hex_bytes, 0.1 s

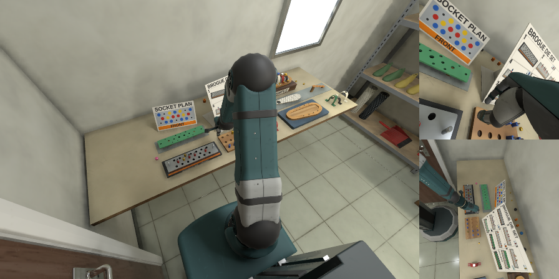R 45 725 620, 0 100 2, -10 -2 100, 9, tips 16 30 124, 15 64 125, 6 44 74. Base. Head -23 52. Camera 1621, 0 79 62, 100 0 0

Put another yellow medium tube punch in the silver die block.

70389480A7F87FB873E9D800800800800800800800800800800800800800800
